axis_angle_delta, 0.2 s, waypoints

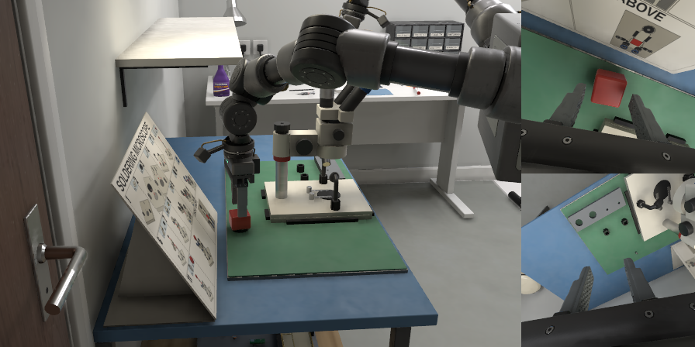R 493 -310 1103, 24 18 -95, -12 98 15, 42. L 643 127 851, 0 0 -100, 48 -88 0, 59. Camera 304 1162 1360, 25 -89 -37, -96 -27 -1

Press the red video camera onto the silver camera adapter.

right position: 0.0 0.0 0.0
left position: 0.0 0.0 -2.7; rotation: -0.57 -0.07 -0.82 0.7
